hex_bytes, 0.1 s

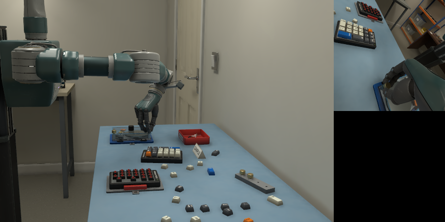R -65 344 1357, 1 100 -2, -61 -1 -79, 7, tips 14 35 124, 24 57 126, 6 57 125, -10 42 56, -22 42 51. Base. Camera 1246, 0 20 98, 100 -1 0

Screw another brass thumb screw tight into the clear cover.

8008008008067F3A7BFFF800800800800800800800800800800800800800800800800800800
